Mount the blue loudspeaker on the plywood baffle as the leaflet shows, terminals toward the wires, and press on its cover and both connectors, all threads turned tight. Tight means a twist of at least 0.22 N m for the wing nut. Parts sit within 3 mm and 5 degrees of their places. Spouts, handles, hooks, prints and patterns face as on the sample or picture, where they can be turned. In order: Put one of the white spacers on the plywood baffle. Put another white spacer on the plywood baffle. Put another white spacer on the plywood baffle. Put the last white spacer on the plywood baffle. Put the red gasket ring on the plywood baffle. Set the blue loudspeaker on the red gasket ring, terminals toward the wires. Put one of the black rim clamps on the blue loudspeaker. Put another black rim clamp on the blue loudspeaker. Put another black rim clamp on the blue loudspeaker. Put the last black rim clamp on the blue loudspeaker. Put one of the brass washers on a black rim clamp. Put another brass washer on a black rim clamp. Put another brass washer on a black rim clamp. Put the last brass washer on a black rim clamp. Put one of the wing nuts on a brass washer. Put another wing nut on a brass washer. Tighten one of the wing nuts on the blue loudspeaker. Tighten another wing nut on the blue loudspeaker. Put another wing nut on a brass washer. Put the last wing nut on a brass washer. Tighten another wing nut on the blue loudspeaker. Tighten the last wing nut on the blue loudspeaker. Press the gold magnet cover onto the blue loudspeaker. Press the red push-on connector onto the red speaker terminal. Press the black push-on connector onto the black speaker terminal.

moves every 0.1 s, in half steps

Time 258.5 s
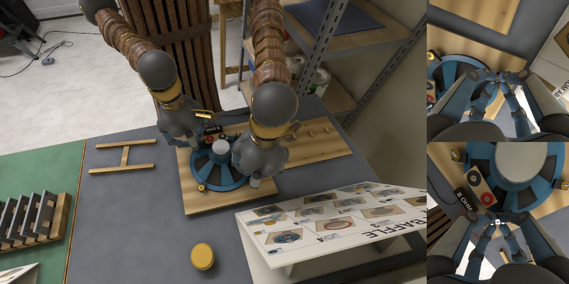C556 R477639344513599503408513463017t500482679i518500679m500518679r481500679e406572427 L525639315500600501596500471017t500518679i518500678m500481679r482500679e532559418

R499484502508560502500 L499482502500560500500
R499458502500506500500 L501458502499506502500
R499458502494458498500r502499499 L499458502499458502500
R501482504490426499500i499500500r500500499 L499482504500424500500t500501501
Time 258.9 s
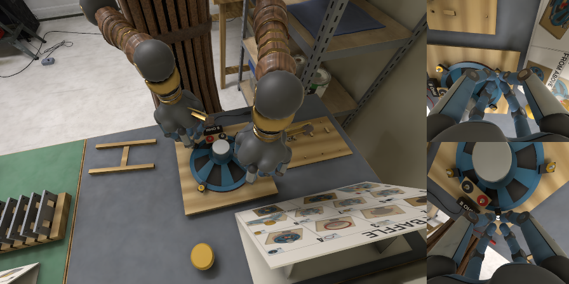C556 R476633344513599503404513474017t500482679i518501679m500518679r483499679e406572427 L525632315500600500592500461015t500517678i518500678m501482679r482500679e533559419

R501496502488410498500i500499500r499500500 L498498501500410500500m499500500
R500500500489408497500i501499500 L500498500500408500500
R500500500489408497500 L499498502500408500500
R499500502488408498500 L499500502500408500500
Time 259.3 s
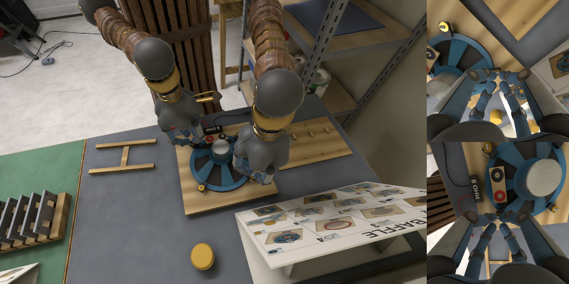C556 R477632344513599503445509417017t500482679i518500679m500518679r482499679e405572426 L525632315500600500595500530016t500518679i518500678m500482679r482500679e530560419

R499498502488408498500 L501498502501408498500
R499498502489408497500 L499498504500408500500
R499498502489410497500 L499498502500408500500
R499498502488410498500 L499498502500408500500
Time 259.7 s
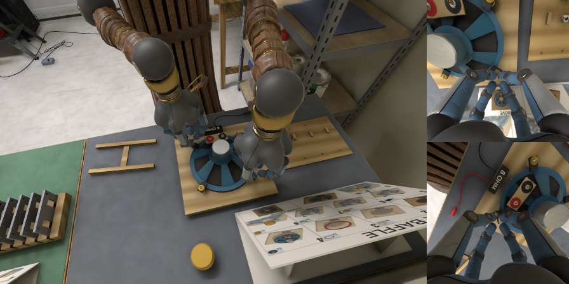C556 R476632344513599503513501401017t500482679i518500679m500518679r482499679e405572426 L525632315500600500552500585016t500518679i518500678m500482679r482500679e527560419

R499498502488408498500 L499498502500408500500
R499500502488408498500 L501500502500408500500
R501500502488408498500 L501500502500406500500
R501498502489408497500 L499498502500408500500
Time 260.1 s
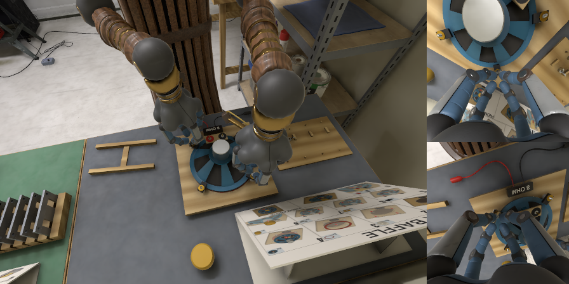C556 R476632344513599503574492434017t500482679i518500679m500518679r482499679e404572425 L525632315499600500483499598016t500518679i518500678m500482679r482500679e524560419

R499498502489410497500 L499498502500408500500
R499498502488410498500 L499498502498408499500
R501498502488408498500 L499498502500408500500
R501500502488408498500 L501498502500408500500
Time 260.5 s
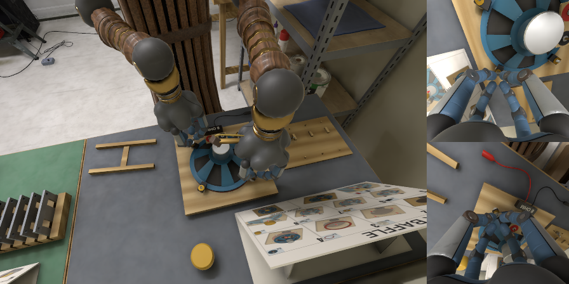C556 R476632344513599503599487499017t500482679i518500679m500518679r482499679e404572425 L525632315499600500422499563016t500518679i518500678m500482679r482500679e521560419

R499500502488408498500 L499498502501408498500
R499498502489408497500 L499498504500408500500
R501498502489408497500 L499498502498408499500
R499498502488410498500 L499500502500408500500
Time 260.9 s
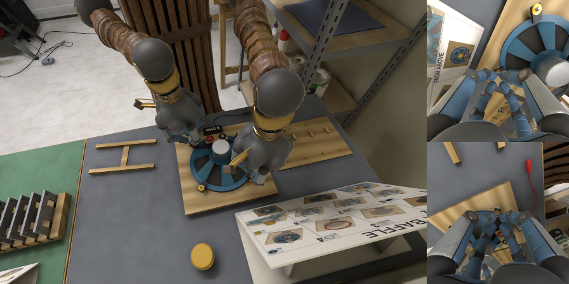C556 R477632344513599504575488566017t500482679i518500679m500518679r482499679e403572424 L525632315500600500400500496016t500518679i518500678m500482679r482500679e518560419

R499498502488410498500 L499498502500408500500
R499498502489408497500 L501498502501408498500
R499500502489408497500 L501498502500408500500
R501500504488408498500 L499498502498408499500
